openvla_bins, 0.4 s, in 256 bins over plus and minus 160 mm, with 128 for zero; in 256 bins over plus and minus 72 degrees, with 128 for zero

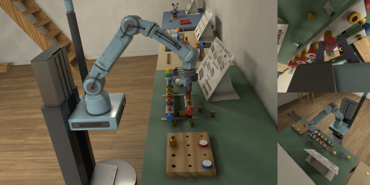R 267 -15 1374, 11 89 45, -59 42 -69, 39. Base. Camera 1591, -11 -89 -44

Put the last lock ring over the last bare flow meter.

129 121 126 128 128 128 139 128 128 128
